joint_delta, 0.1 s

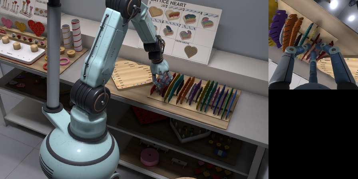R joints -13 16 123 -29 21 -76, 429 70 882, 26 -8 -96, -40 90 -18, 15, tips 0 -16 147, 14 8 147, -14 8 147. Torso joints 231. Base. Camera -546 -914 1906, 49 62 -61, 78 -62 0

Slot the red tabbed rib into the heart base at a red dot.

R501519506464478537501t500500500i500500500m500500500 B500500500
